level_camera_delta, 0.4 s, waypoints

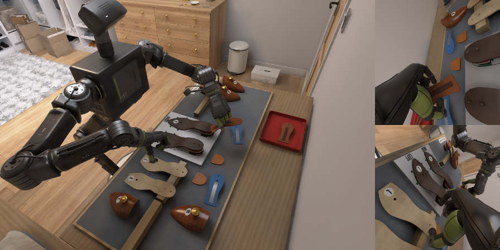R -132 656 533, 32 93 -17, 43 2 90, 37, tips 15 11 113, 15 83 114, 6 44 73, -10 40 65, -21 39 58. L 116 665 689, 31 95 -4, -12 8 99, 22, tips 17 -21 107, 17 -71 108, 6 -45 63, -10 -43 56, -22 -41 51. Base. Camera 775, -3 69 72, 100 5 0

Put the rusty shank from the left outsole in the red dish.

R500496500500500500501t500501500i500500500m500500501r500500501l500500501 L577500517498467507484t501491497i501509497m500500500r500500500l501500500 B500500500
